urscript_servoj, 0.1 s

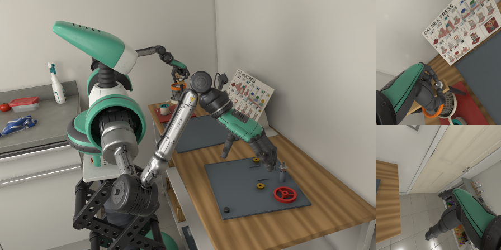R joints 2 73 56 110 58 -115 29, 334 -561 395, -1 0 -100, 77 -64 0, 96, tips 15 -12 123, 21 106 124, 4 106 125, -13 107 122, -28 104 102. L joints 51 102 -45 93 102 -54 -9, 450 564 242, -1 3 -100, -100 2 1, 10, tips 17 -29 107, 18 -63 108, 6 -45 63, -10 -43 56, -22 -42 51. Torso joints 268. Base. Camera 50 -1147 816, 21 87 -44, 96 -27 -8
servoj([0.0339, 1.2755, 0.9828, 1.9154, 1.0142, -2.0083, 0.5047]) # right
rq_move(0) # right
set_thumb([0.015, -0.012, 0.123]) # right
set_index([0.021, 0.106, 0.124]) # right
set_middle([0.004, 0.106, 0.125]) # right
set_ring([-0.013, 0.107, 0.122]) # right
set_little([-0.028, 0.104, 0.102]) # right
servoj([0.8844, 1.7835, -0.7840, 1.6155, 1.7811, -0.9383, -0.1573]) # left
rq_move(229) # left
set_thumb([0.017, -0.029, 0.107]) # left
set_index([0.018, -0.063, 0.108]) # left
set_middle([0.006, -0.045, 0.063]) # left
set_ring([-0.010, -0.043, 0.056]) # left
set_little([-0.022, -0.042, 0.051]) # left
set_torso([0.268])
set_base([0.000, 0.000, 0.0000])

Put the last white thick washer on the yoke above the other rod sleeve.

servoj([0.0338, 1.2767, 0.9816, 1.9152, 1.0148, -2.0077, 0.5059]) # right
servoj([0.8793, 1.7807, -0.7950, 1.6133, 1.7816, -0.9232, -0.1602]) # left
rq_move(255) # left
set_thumb([0.017, -0.032, 0.104]) # left
set_index([0.018, -0.057, 0.106]) # left
set_ring([-0.011, -0.043, 0.056]) # left
set_little([-0.021, -0.041, 0.052]) # left
set_base([0.000, 0.000, 0.0002])
